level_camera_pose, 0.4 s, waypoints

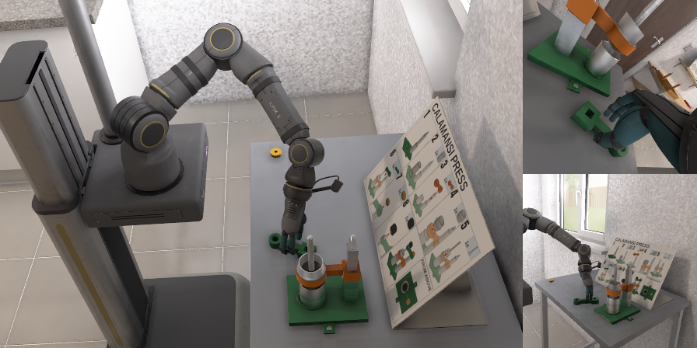R -3 1047 802, 0 100 0, -45 0 -89, 30, tips 13 18 104, 18 60 106, 3 61 105. Base. Camera 1896, -5 71 70, 100 8 0
R499762450500600500455500411030t500500500i500500500m500500500 B500500500

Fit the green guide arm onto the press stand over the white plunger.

R499764450500600500455501411030
